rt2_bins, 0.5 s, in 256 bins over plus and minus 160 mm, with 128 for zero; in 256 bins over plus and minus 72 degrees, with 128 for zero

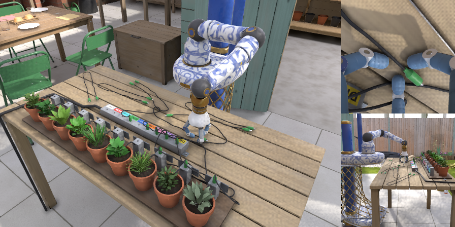R 451 262 0, 0 1 -100, -25 97 1, 27, tips 0 -22 133, 19 11 133, -18 11 133. Base. Camera 1183 677 736, -64 -49 -58, -60 80 -1

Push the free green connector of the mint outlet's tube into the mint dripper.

0 128 128 128 128 128 128 226 128 133 127 123 124 127 134 124 127 128 128 128
